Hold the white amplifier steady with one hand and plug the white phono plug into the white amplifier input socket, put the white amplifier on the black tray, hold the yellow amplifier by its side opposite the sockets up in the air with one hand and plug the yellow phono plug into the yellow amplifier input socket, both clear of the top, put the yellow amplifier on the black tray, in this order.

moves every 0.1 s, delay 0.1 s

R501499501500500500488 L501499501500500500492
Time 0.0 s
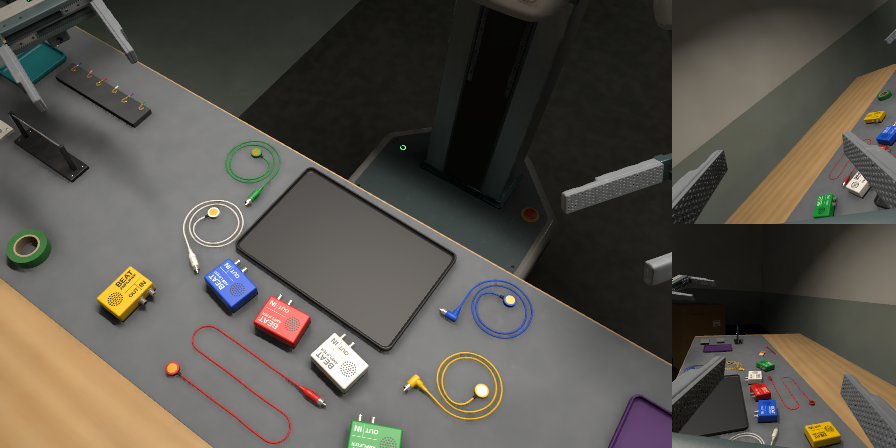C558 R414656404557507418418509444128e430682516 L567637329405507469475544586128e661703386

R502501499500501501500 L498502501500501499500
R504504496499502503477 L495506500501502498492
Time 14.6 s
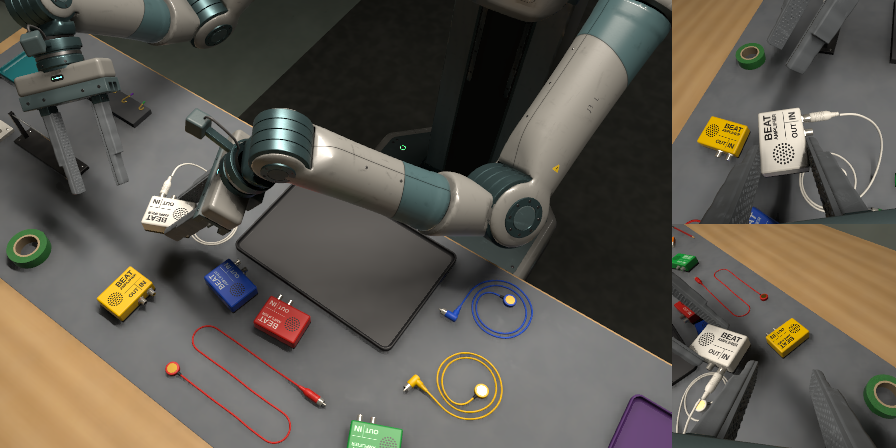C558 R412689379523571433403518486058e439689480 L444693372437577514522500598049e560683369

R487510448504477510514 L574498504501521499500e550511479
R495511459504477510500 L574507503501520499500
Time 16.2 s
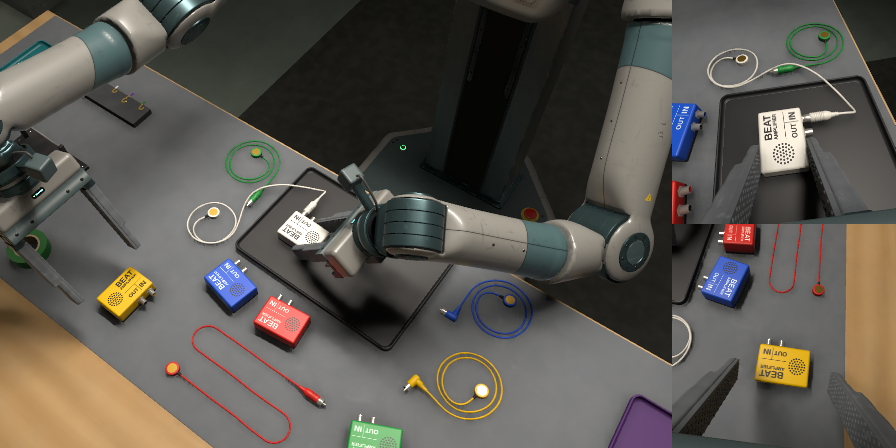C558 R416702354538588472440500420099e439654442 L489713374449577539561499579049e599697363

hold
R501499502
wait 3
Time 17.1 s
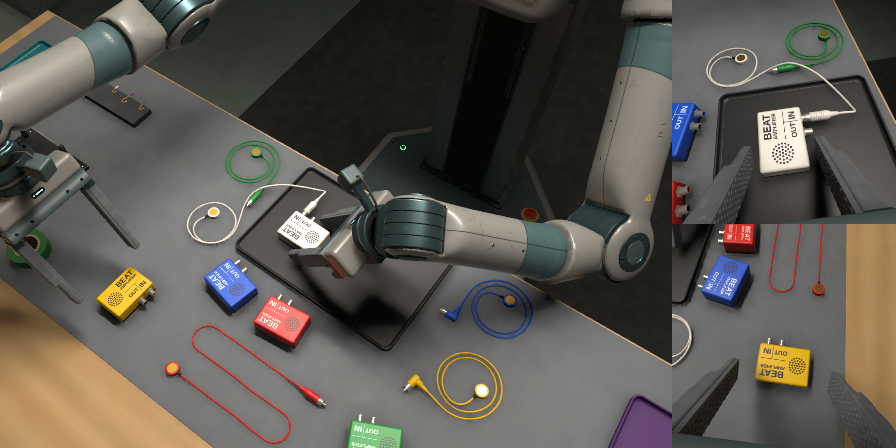C558 R416702354538588472440500420099e439654442 L489714374449577539561499579068e599697363

L501498500
L501495500
L502489499
L505480497
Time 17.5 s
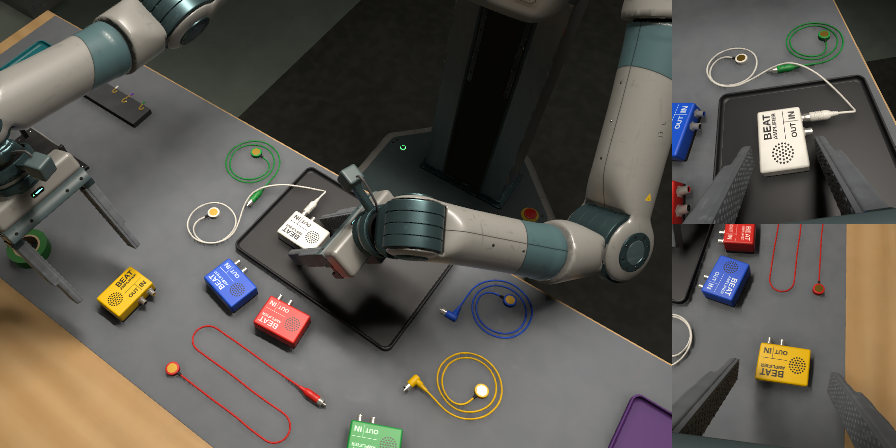C558 R416702354538588472440500420099e439654442 L489713374449577539561499579068e599697363

L508471494
L513464488500499501500
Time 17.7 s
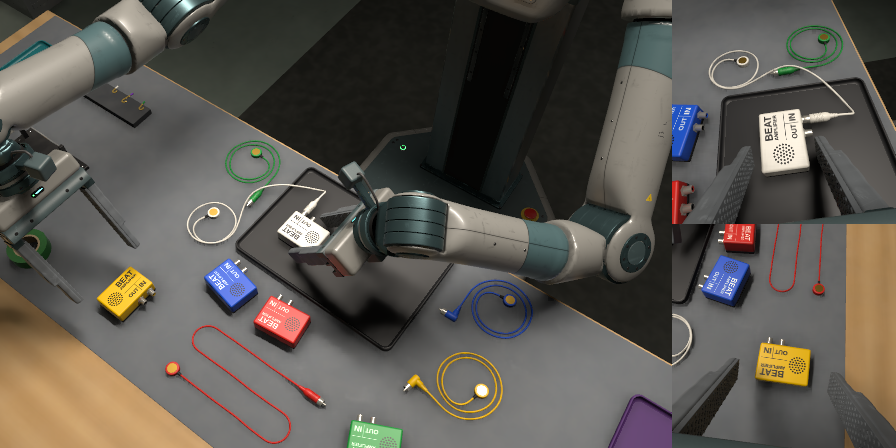C558 R415702354538588472440500420099e439654442 L489711374449577539561499580068e599696362

L518461480501498501497
L525462468501496502500e516485484
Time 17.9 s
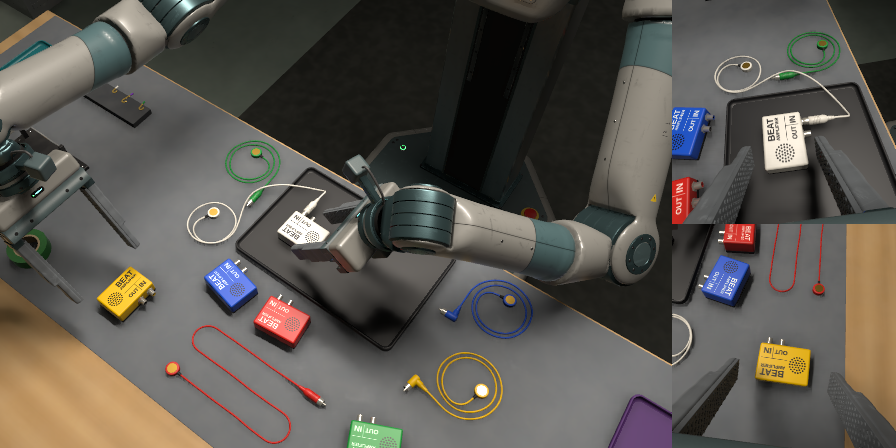C558 R415702354538588472440500420099e439654442 L491706372449577539560499580068e599694360

L531467459502495503496
L536474451502494504500
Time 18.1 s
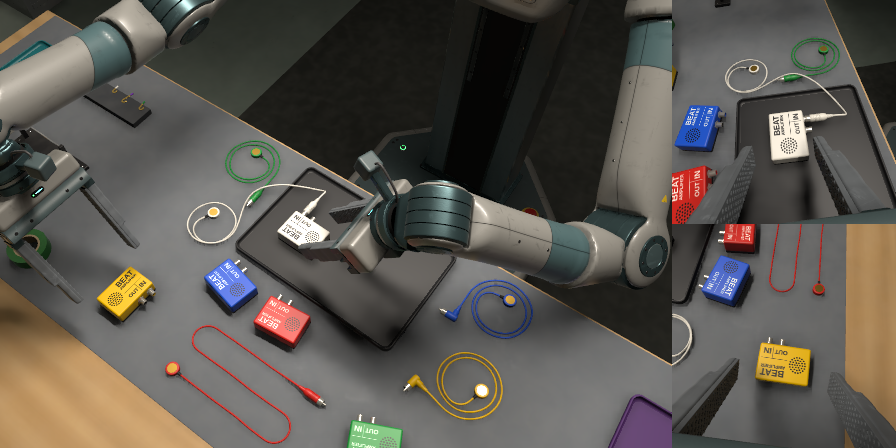C558 R415702354538588472440500420099e439654442 L494699367448576538559500581065e602691357

L539482446503493505500
L540489443503493505500
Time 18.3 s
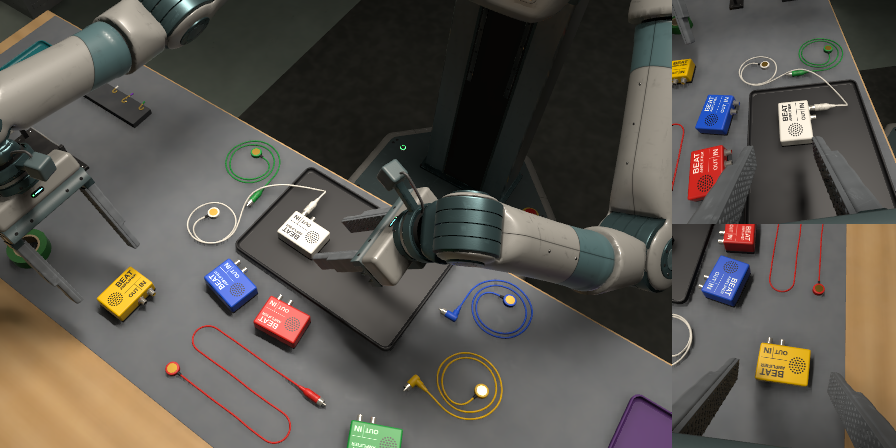C558 R416702354538588472440500420099e439654442 L500695360445574538556500583063e607689355

L541494442503492505495e538494495
L541500442502492504500e535495498
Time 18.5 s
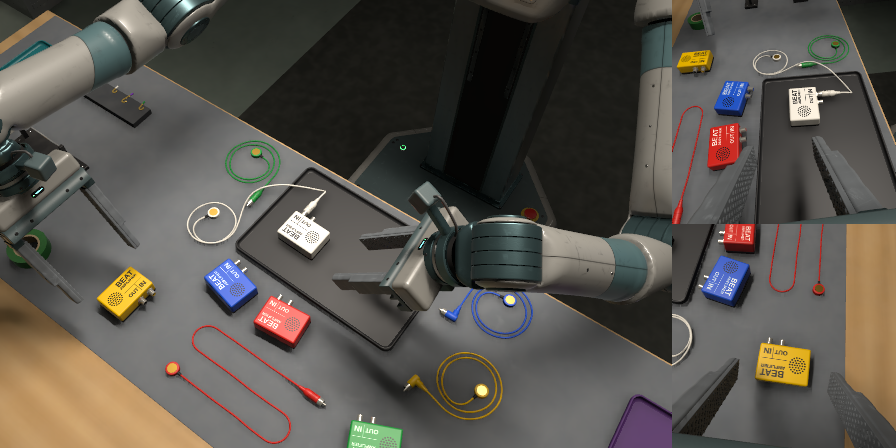C558 R416702354538588472440500420099e439654442 L508692348440571536552500586057e617687353

L541505443502492504500e533497500
L539513445502493504500e530498502
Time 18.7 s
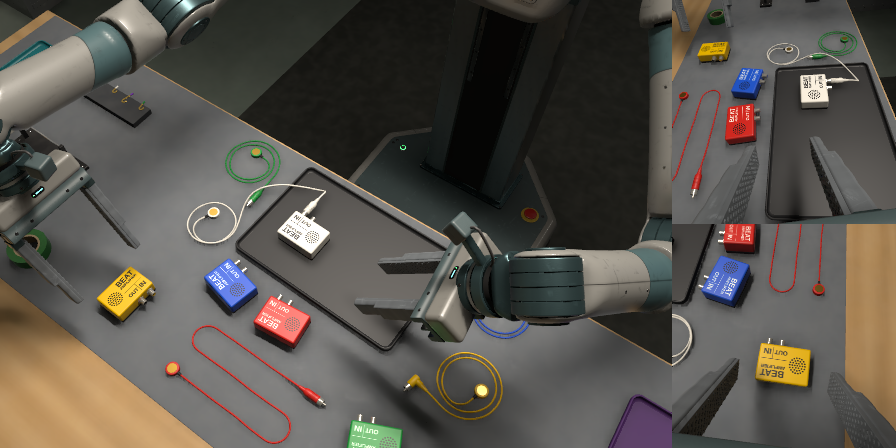C558 R416702354538588472440500420099e439654442 L513692340438570535549500587058e620687353

L537520449502493504497e526500504
L531523456501494504500e520502505
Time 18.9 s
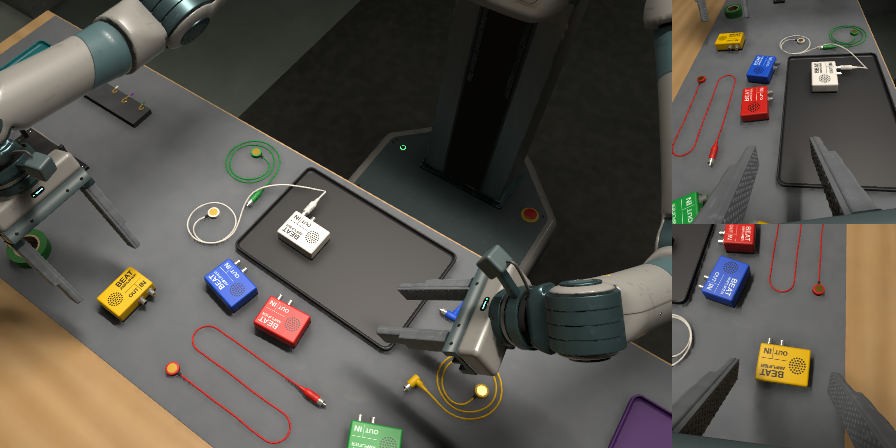C558 R416702354538588472440500420099e439654442 L520694331434568533545500589058e626686353

L526523465501495503500
L517517477
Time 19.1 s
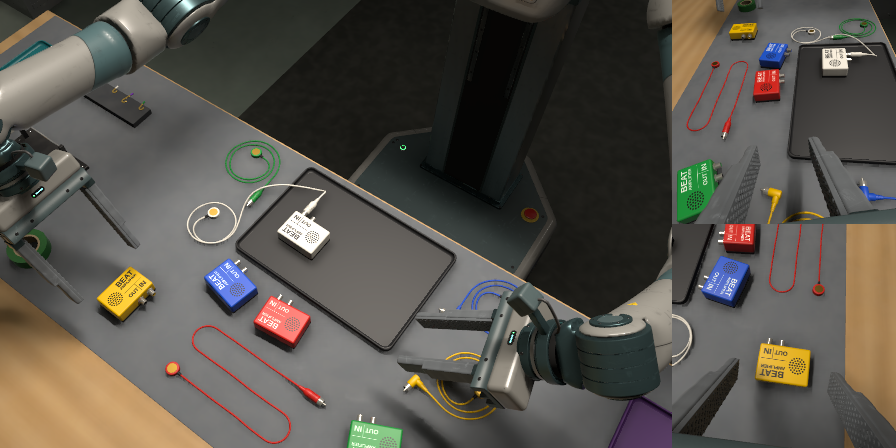C558 R416702354538588472440500420099e439654442 L526698323432566532542500591055e630686354

L510511486
L505505494
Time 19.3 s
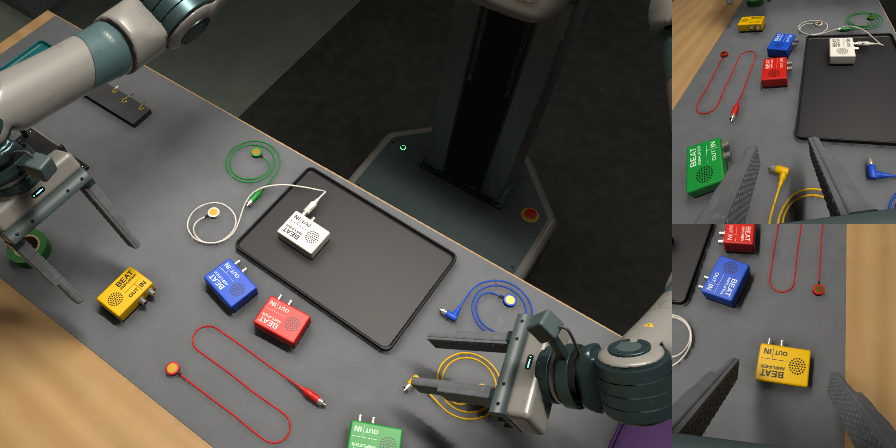C558 R416702354538588472440500420099e439654442 L529702317430564531540500592055e633687354

hold
hold
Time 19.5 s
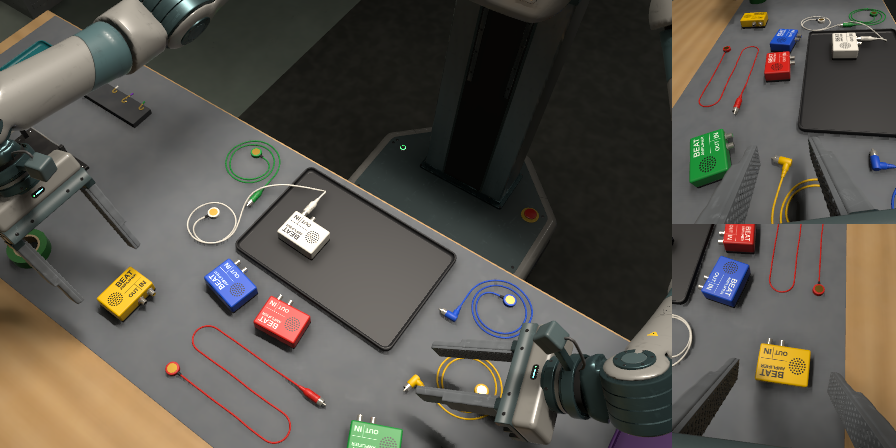C558 R416702354538588472440500420099e439654442 L530703316430564531540500592055e633687354

hold
hold
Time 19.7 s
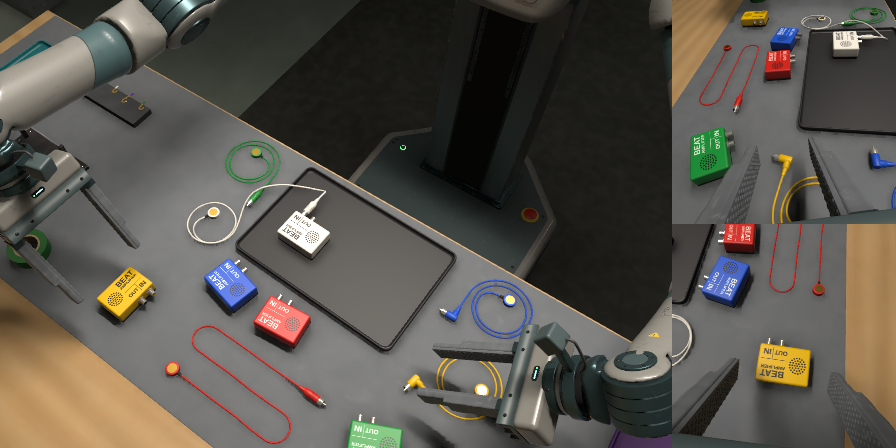C558 R416702354538588472440500420099e439654442 L530703316430564530539500592055e633687354

R501504501500500500489 L499503501500499500487
R502510501500500500482 L497509502500499500480
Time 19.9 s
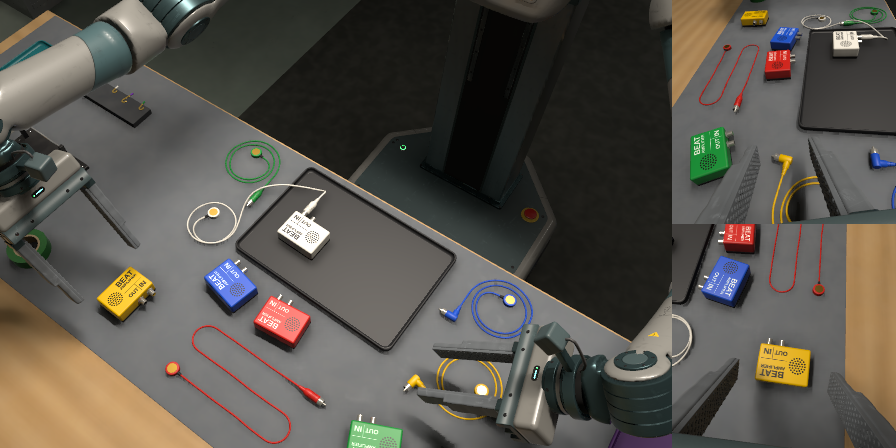C558 R416702354538588472440500420093e439654442 L530703316430564530539500592042e633687355

R504520500 L494519503
R504528499 L492527503
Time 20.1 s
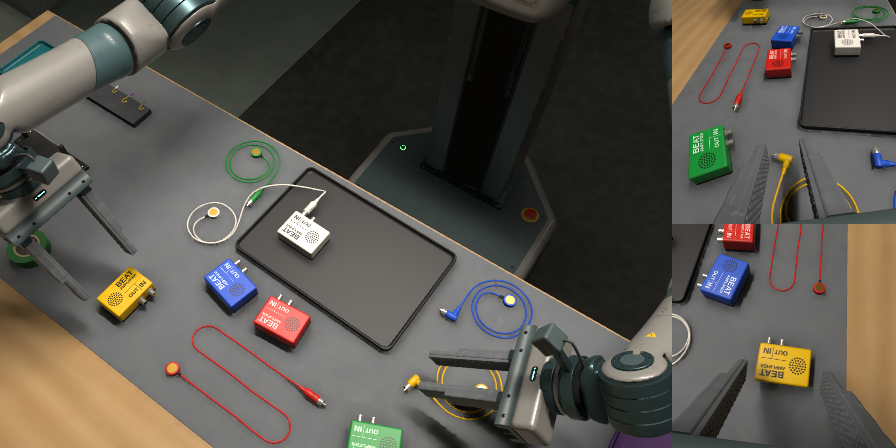C558 R416705354538588472440500420081e440655442 L530706316430564530539500592035e633688355

R504530499 L492528503
R504527500 L494525503
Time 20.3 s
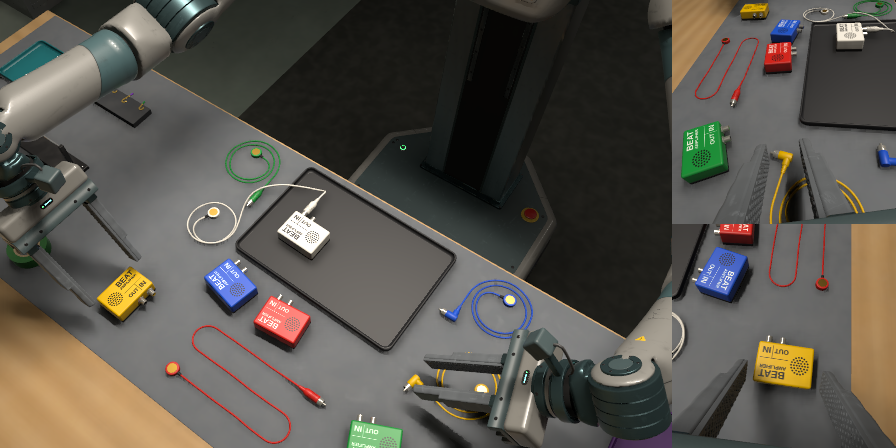C558 R417710353538588472440500420081e441656441 L528711316430564530539499592035e632690357

R503518501 L496516502
R502510501 L498508502499500500500
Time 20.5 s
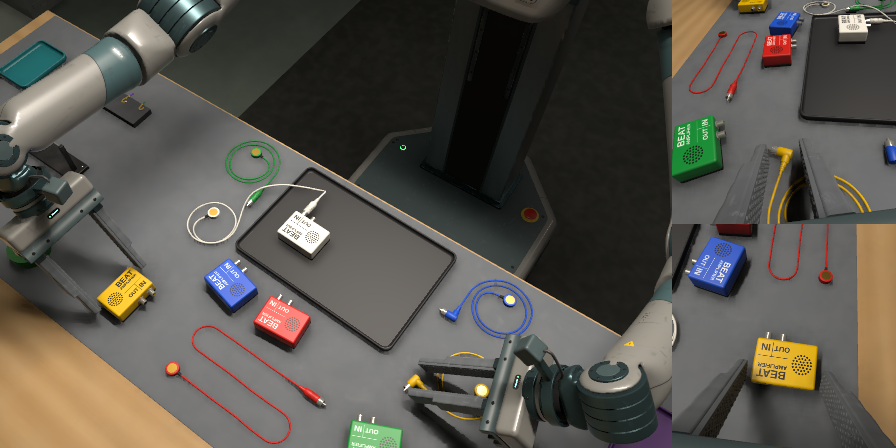C558 R417714353538588473441501420081e442657441 L527714317430564530539499592035e631690357

L500503501
hold
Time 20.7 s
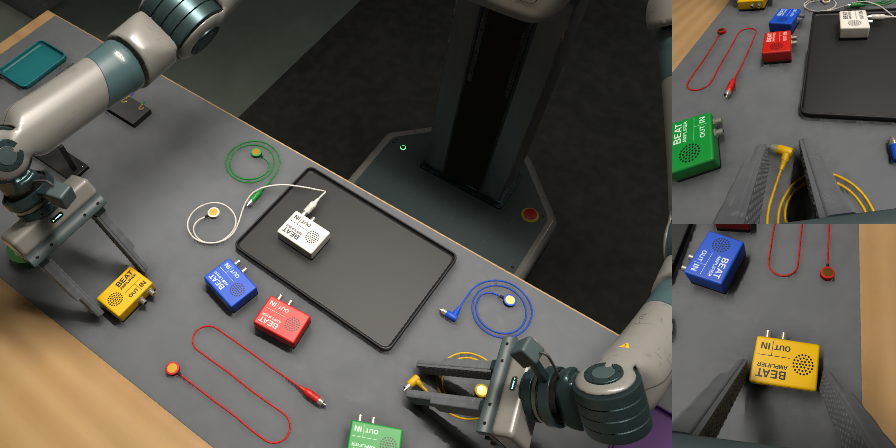C558 R417715353538588472440500420081e442658441 L527715317430564530539500592035e631691358

hold
L500499501500500500500
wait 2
R501498502499500500460 L500499501500500500466
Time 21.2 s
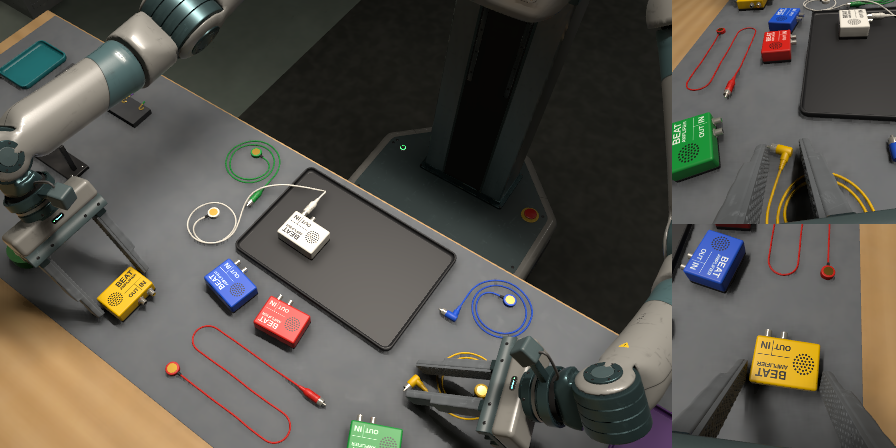C558 R417716353538588472440500420081e442658441 L527715317430564530539500592034e631691358

R501498502499500500460
R501499502500501500460
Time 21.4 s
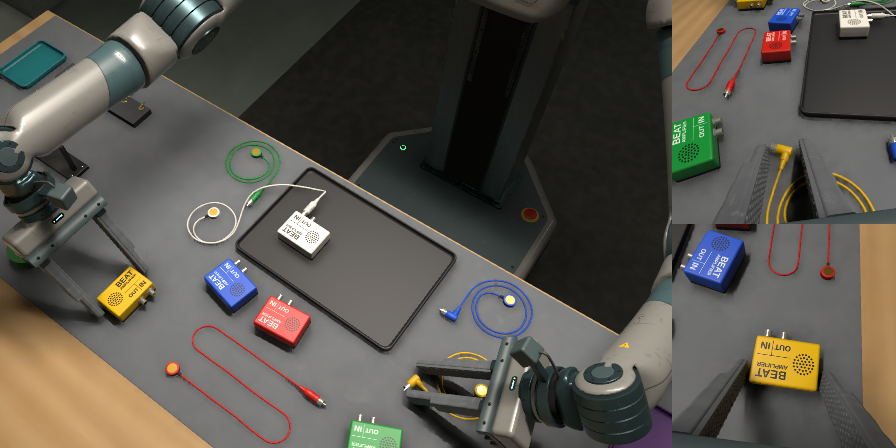C558 R417715353538588472440500420079e442658441 L527715317429564530539500592029e631691358

R501499502500500500490
R501499502500500500490
